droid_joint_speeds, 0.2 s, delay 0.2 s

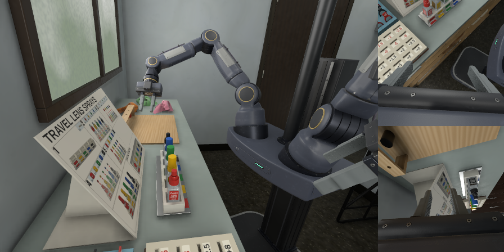R joints 48 31 35 86 3 56 93, 528 -301 160, 28 57 -77, -90 44 0, 36. L joints 49 -3 8 107 21 74 -112, 336 351 235, 27 -52 -81, -89 -46 0, 110. Torso joints 529. Base. Camera 678 508 410, -38 -85 -37, -92 39 6

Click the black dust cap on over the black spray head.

[0.74, 0.16, 0.43, 0.57, 0.95, -1.40, -0.44, 0.68, 0.00, 0.01, 0.00, 0.00, 0.00, 0.00, 0.01, 0.00, 0.000, 0.000, 0.000, 0.00]
